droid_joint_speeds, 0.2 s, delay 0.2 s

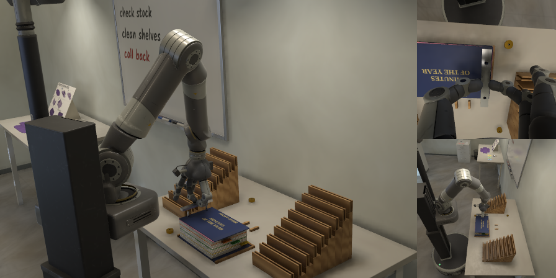R joints 46 33 52 133 -51 42 -50, 423 16 121, -7 4 -100, 25 97 2, 10, tips 0 -20 158, 30 99 175, 0 14 160, -30 95 176. Torso joints 806. Base. Camera -777 -1152 861, 71 64 -28, 66 -75 -6

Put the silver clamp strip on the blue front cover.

[-0.08, 0.06, -0.09, -0.01, -0.06, -0.06, 0.08, 1.00, 0.000, 0.000, 0.000, 0.000, 0.000, 0.000, 0.000, 0.000, 0.000, 0.000, 0.000, 0.000, 0.000, 0.000, 0.000, 0.00]
